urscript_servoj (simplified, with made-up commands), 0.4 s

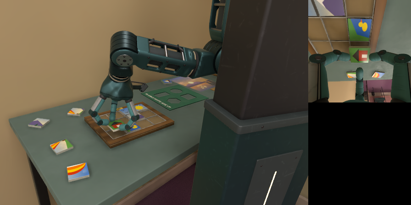R joints -87 -9 112 -36 -97 -85, 148 276 43, -6 19 -98, -98 19 10, 41, tips 0 -34 138, 29 17 138, -17 10 132. Torso joints 811. Base. Camera -409 350 376, 85 -31 -42, -32 -94 4
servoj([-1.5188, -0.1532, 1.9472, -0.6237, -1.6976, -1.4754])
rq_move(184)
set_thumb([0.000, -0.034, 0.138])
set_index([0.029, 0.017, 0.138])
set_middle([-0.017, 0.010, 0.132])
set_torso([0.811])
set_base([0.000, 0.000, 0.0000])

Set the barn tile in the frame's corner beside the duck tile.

servoj([-1.5258, -0.1502, 1.8799, -0.6290, -1.6498, -1.4346])
rq_move(209)
set_thumb([0.000, -0.024, 0.133])
set_index([0.017, 0.009, 0.131])
set_middle([-0.016, 0.010, 0.131])
set_base([0.000, 0.000, 0.0005])
